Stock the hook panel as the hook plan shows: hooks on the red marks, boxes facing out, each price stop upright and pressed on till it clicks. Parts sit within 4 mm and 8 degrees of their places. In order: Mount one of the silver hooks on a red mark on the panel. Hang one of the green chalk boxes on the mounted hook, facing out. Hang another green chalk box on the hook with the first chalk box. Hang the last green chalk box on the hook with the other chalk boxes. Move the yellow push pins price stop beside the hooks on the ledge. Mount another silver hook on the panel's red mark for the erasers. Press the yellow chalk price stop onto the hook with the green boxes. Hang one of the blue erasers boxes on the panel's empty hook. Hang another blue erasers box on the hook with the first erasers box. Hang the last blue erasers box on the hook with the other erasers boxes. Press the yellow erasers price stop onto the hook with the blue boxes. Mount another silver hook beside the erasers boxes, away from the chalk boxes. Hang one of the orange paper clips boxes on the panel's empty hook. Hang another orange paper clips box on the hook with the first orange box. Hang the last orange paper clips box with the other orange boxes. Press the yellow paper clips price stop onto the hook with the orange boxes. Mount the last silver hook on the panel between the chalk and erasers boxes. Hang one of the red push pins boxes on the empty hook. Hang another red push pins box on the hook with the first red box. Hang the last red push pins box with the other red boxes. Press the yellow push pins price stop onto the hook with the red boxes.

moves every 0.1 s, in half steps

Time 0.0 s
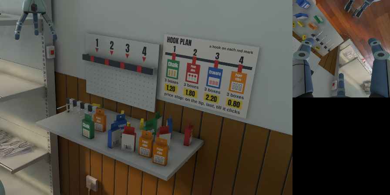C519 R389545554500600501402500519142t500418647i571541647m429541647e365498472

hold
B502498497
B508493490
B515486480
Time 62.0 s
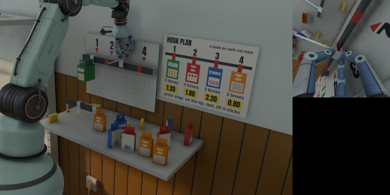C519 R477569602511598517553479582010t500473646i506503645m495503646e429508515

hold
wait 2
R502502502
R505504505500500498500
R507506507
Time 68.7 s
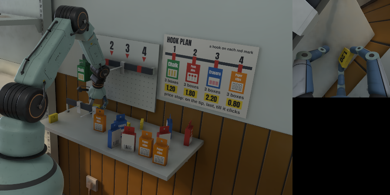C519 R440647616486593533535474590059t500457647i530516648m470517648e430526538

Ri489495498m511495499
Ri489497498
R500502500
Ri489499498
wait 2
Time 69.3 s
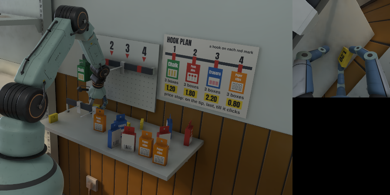C519 R441646616486593533535474590057t500457647i530514649m471516649e430526538

R505488497500496500500
R510470490501488496500
R523446478503472486500
R533428466504456478500
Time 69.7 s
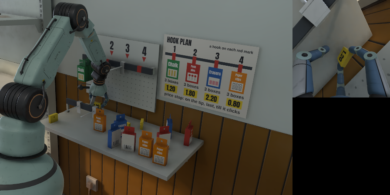C519 R443640614487594533524471593056t500457647i529514649m470514649e430522534

R529414447504452478500
R514408431504458480500
R487402430502478488500
R459400439501498496500
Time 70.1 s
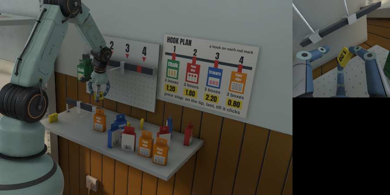C519 R446620601491594533494466594056t500457647i529514649m470514649e425508517

R435404457499518504500
R421406474498532510500
R414406491497544516500
R416408504498550518500
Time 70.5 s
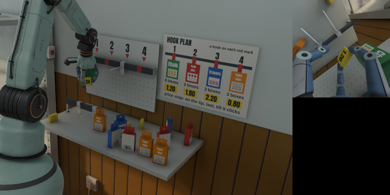C519 R430600594492594535515467593056t500457647i529514649m470514649e416499499

R427418516498550518500
R444430524498544518500
R465452524499532514500
R484472519500520508500
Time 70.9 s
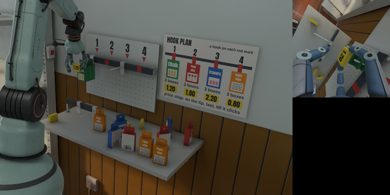C519 R418585598493593536547471583056t500457647i529514649m470514649e413497494

R496488511501510504500
hold
hold
hold
hold
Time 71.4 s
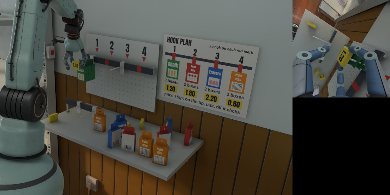C519 R418583599493593537551472581056t500457647i529514649m470514649e413497495

R500500502498502498500
R499500506497504495500
R498500508495506493500
R500500508497506493500
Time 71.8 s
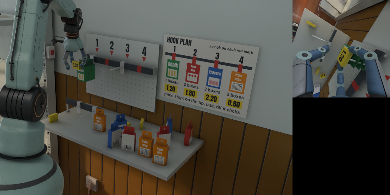C519 R417583600496594535553472580056t500457647i529514649m470514649e412498496

R504500509499502496500
R507500507
R506500509
R506500509
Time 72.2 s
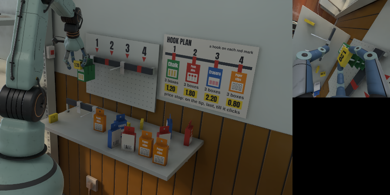C519 R419583602499594535553471580056t500457647i529514649m470514649e413498498

R504500509
R505500507
R505500507
R505500507
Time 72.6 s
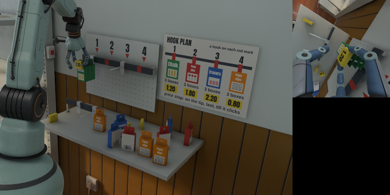C519 R420583604499594535553471580056t500457647i529514649m470514649e413499500

R505500507
hold
hold
hold
R498500498
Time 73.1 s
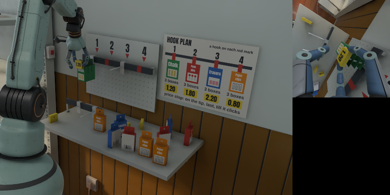C519 R420583605499594535553471580055t500457647i529512649m470512649e413499500

R497500495
R497500495
R497500495
hold
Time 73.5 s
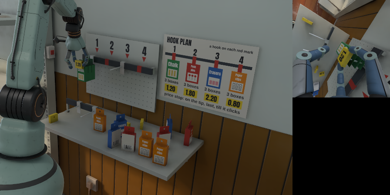C519 R420583604499594535553471580056t500457647i529515649m470515649e413499499

hold
hold
R499496496i495499499m505498499
R498490491i500499500m500499500
R495478483t500498500i502501500m498501500
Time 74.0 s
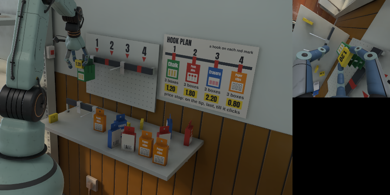C519 R419582603499594535553471580058t500457647i530516649m469515650e413499499

R497468473498500502500t500495500i503501499m497502499
R511472453494496501500t500498500i503502499m497502499
R531492437488494500500t500503500i507505498m493505498
R554516425484490501500t500507500i504504498m496504498
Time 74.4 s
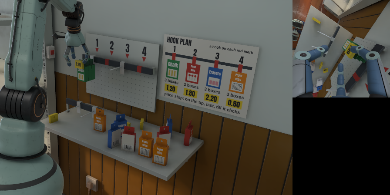C519 R422578593498595531551475582065t500455647i533517648m465518649e412497491

R571536420479488502500i502502499m499502499
R579546420477486504500i499501499m502500499
R579550422477486504500i499500500
R579552422479486504500i499500500m502500499
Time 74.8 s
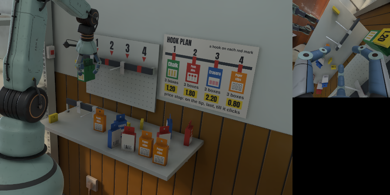C519 R438587576493598516543489590064t500460647i535520647m465519647e414496489

R581552422479486504500
R581552422479486504500
R583554421478486506500i499500500
R581554420478486506500
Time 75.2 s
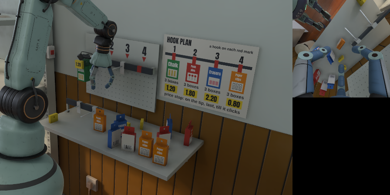C519 R455598558487599500533504594063t500461647i534520647m466520647e419498494

R580554424480486506500
R581556422480484508500
R580558424480486508500
R571554430480488508500
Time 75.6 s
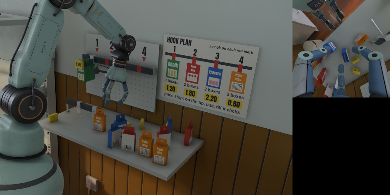C519 R472610541481597485522519596062t500461647i534520647m466520647e430502501

R556548442484490507500
R537536458489492504500
R521524476494494501500
R508514489
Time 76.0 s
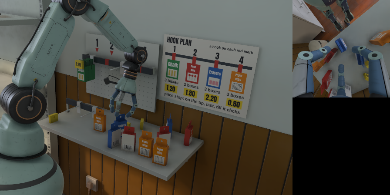C519 R480618532478595476516527595062t500461647i534520647m466520647e438507504

R502506498498500500500
hold
hold
R500502498t500506500i494496500m505497500
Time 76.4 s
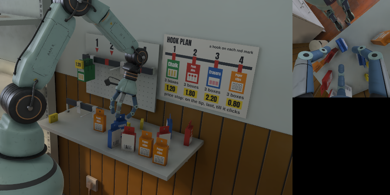C519 R481618532478595475516528595062t500461647i534520647m466520647e439507505

R500506498500498500500t500512500i489493500m510494500
R498508498t500513500i489493500m510494500
R498508498t500513500i489493500m510494500
R498508498500498498500t500513500i489494500m510494500
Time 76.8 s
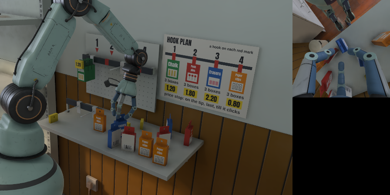C519 R480620531479595475515528595036t500475647i523513647m476514647e439507505

R498508498t500506500i494497500m510495500
R498506500500498500500t500505500i495497500m505497500
R498508498t500502499i497498499m501499499
R499514496t500506498i493496497m504497498
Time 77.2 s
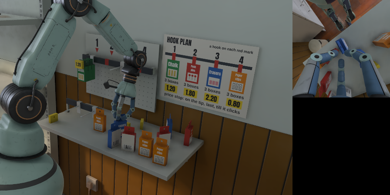C519 R480621531479595475513528595019t500483647i515509647m484509647e439508505

R497522495t500501500i499500500m502499500
R495522495
R495520495i502501501
R497512495
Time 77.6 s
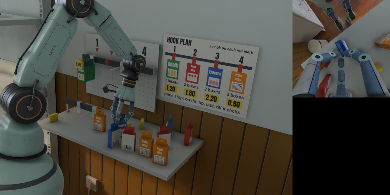C519 R479626529479595475513528595016t500484647i514508647m486508646e441509506

hold
hold
Rt500505500i496497500m504498500
hold
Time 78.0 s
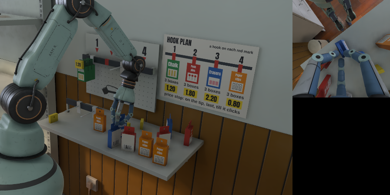C519 R479626529479595475513528595012t500486647i512507647m487507647e441509506

Rt500505500i495497500m504497500
Rt500505500i495498500m505497500
Rt500505500i495498500
Rt500501500i499500500m505497500
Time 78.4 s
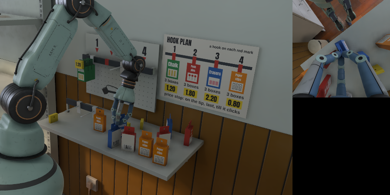C519 R479626529479595475513528595003t500491647i509505648m492505647e441509506

Rt500502499i498499498
Rt500506497i492496495m506497496
Rt500510495i487492493m510495493
Rt500512493i484491490m513493490
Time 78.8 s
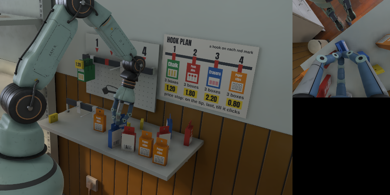C519 R479626529479595475513528595000t500493646i508505647m493503646e441509506

R500498502500498500500t500511494i485491491
R497484504500496500500
R492466509502488500500
R476446520505466505500
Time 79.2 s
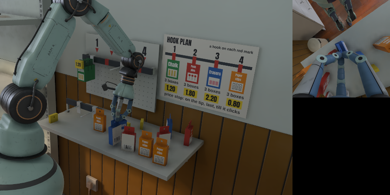C519 R478622531481595475506527596000t500493646i507505647m494503646e439507505

R459432531509442508500
R450422545513426507500
R448422557513422505500
R454424566510422500500
